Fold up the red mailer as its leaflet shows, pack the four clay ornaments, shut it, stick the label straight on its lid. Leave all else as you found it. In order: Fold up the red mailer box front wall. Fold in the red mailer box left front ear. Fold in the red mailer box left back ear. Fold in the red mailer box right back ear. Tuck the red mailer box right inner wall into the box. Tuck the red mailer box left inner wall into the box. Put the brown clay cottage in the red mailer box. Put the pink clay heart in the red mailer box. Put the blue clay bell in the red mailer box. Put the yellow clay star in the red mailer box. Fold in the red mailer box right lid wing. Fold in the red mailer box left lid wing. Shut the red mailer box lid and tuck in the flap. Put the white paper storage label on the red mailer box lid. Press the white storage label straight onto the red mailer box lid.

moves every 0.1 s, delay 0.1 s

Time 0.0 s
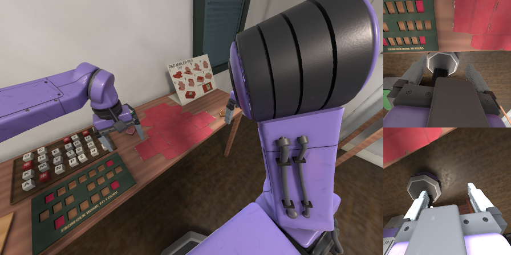C544 R553590360500600500587500550094e526511284 L446588325500600500587500550094e409533250 E470544

hold
E510505
E536517
E568532
E593543
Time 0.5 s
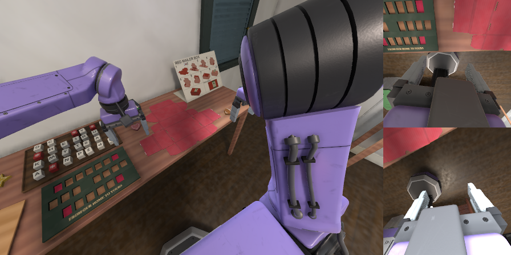C546 R563589356500600500590500543094e530510283 L453588329500600500590500543094e410532257 E474546

E600547
E585540
E554526
hold
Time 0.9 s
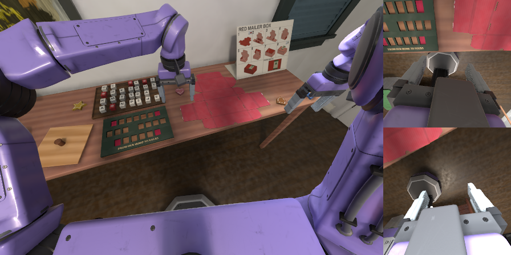C557 R606586327500600500600500505094e547507271 L494585344500600500600500506094e427529293 E497556

hold
hold
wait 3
R500499500 L500499500
R500494500e500495500 L500494500e500495500
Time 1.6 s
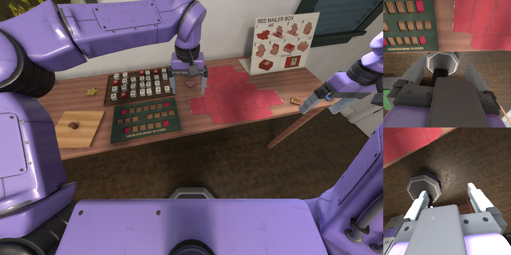C558 R611586321500600500600500499094e549507269 L501584344500600500600500500094e431529298 E500558

R500486500e500486500 L500486500e500486500
R500477500e500478500 L500477500e500477500
R500469499e500472499 L500469499e501472499
R500466499e500471498 L500466500e501470499
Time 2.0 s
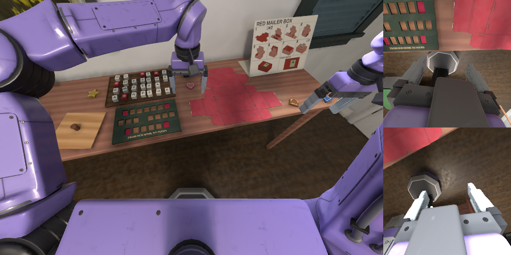C558 R611585321500600500600500499094e549508269 L501584344500600500600500500094e431530298 E500558

R500467500e500471498 L500467500e501470499
R500471500e500472499 L500471500e500471500
R500476500e500473501 L500476500e499473501
R500484500e500477503 L500484500e499479502
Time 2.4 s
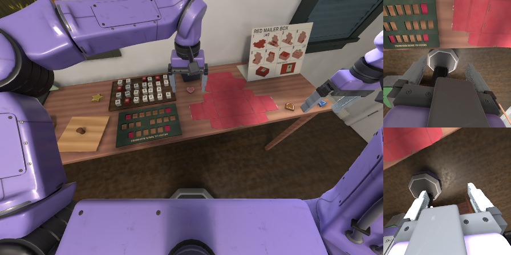C558 R611584321500600500600500499094e549508269 L501582344500600500600500500094e431529298 E500558

hold
L500497500
hold
hold
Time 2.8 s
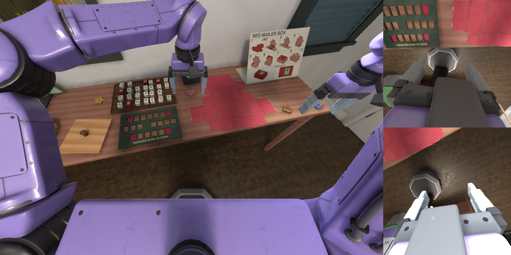C558 R611586321500600500600500499094e550507269 L501585344500600500600500500094e431529298 E500558

hold
B500500499
B500500495
B500500486
B500500475
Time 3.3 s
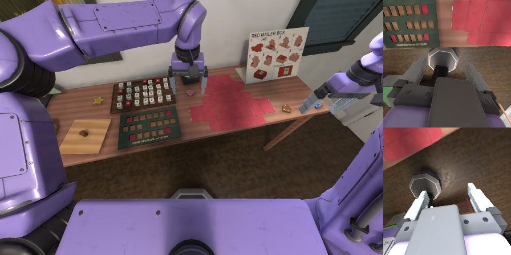C558 R611586321500600500600500499094e549507269 L501584344500600500600500500094e431529298 E500558

R501500499 B500500466
B500500457
R501500499 B500500449
R501499499 L501500500 B500500442
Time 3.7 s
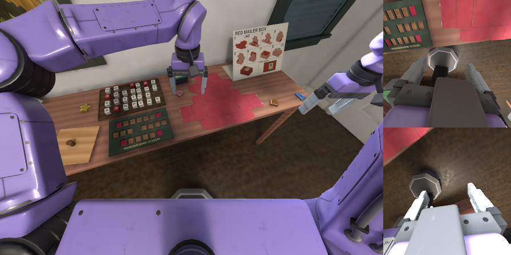C558 R611586321500600500600500499094e549507270 L501584344500600500600500500094e429529297 E500558

B500500436
B500500430
R501500499 L501499499 B500500425
L501499499 B500500422
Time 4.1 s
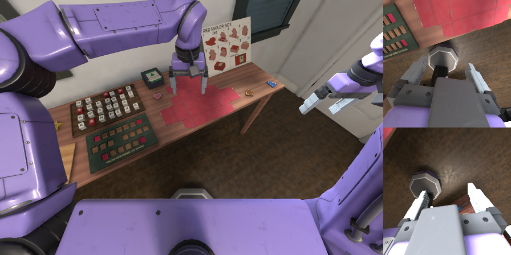C558 R611586321500600500600500499094e548507270 L501584344500600500600500500094e429529296 E500558

B500500419
B500500417
B500500417
B500500418
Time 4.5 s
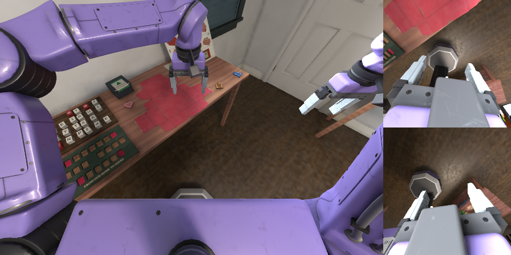C558 R611586321500600500600500499094e548507270 L501584344500600500600500500094e429529296 E500558

B500500420
B500500423
B500500428
B500500433
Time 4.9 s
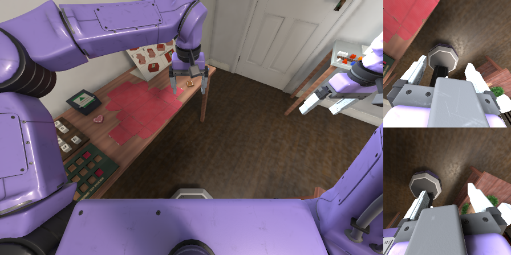C558 R611586321500600500600500499094e548507270 L501584344500600500600500500094e429529296 E500558

B500500439
L499500500 B500500447
B500500455
B500500463
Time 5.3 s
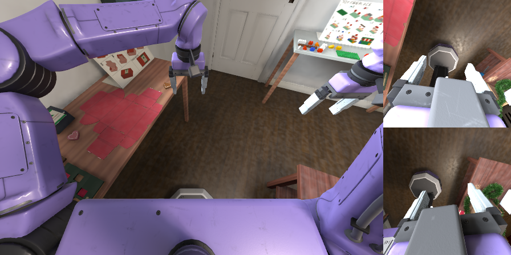C558 R611586321500600500600500499094e549507270 L501584344500600500600500500094e430529297 E500558

R498499501 B500500472
L499500500 B500500481
L498500500 B500500491
B503500498
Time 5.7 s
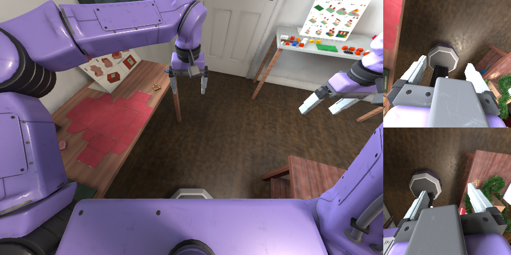C558 R611586321500600500600500499094e549507269 L501584344500600500600500500094e430529298 E500558

R499500501 B511500501
B521500501
B531500501
R500502504 B540500500
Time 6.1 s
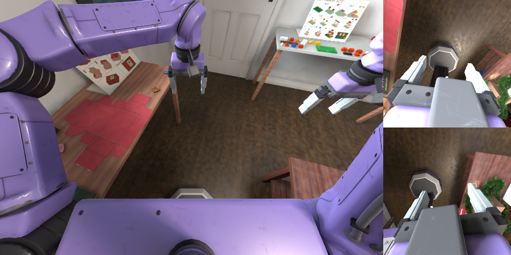C558 R611586321500600500600500499094e550507269 L501584345500600501600500500094e431529298 E500558

B548500500
B555500500
B561500501
B565500501
